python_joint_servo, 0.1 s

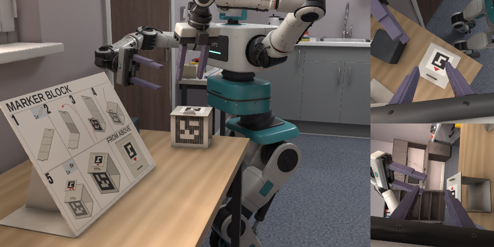R joints 96 -1 -111 47 12 73 -8, 457 198 1016, -48 86 -18, 9 -15 -98, 60. L joints -13 122 28 104 -39 83 -62, 386 291 1032, 2 -35 -94, -100 -3 -1, 61. Torso joints 258. Base. Camera 944 1543 1244, -38 -89 -26, -92 40 0
right.servo_j([1.683, -0.012, -1.933, 0.822, 0.203, 1.278, -0.139])
right.gripper.move(0.060)
left.servo_j([-0.227, 2.129, 0.486, 1.817, -0.684, 1.450, -1.086])
left.gripper.move(0.061)
torso.move(0.258)
base.move(0.000, 0.000, 0.000)

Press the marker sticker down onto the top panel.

right.servo_j([1.689, -0.010, -1.929, 0.818, 0.203, 1.286, -0.131])
left.servo_j([-0.222, 2.144, 0.498, 1.783, -0.665, 1.485, -1.096])
left.gripper.move(0.060)
